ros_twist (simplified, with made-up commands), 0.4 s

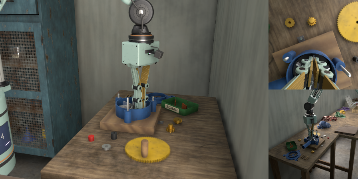R 702 113 76, 0 0 -100, -48 -88 0, 2. Base. Camera 877 -734 407, -22 93 -30, 97 23 1

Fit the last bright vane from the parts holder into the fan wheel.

twist: {linear: {x: 0.000, y: 0.000, z: -0.001}, angular: {x: 0.00, y: 0.01, z: 0.00}}
gripper: {position: 0.018}
cmd_vel: {linear: {x: 0.000, y: 0.000}, angular: {z: 0.000}}
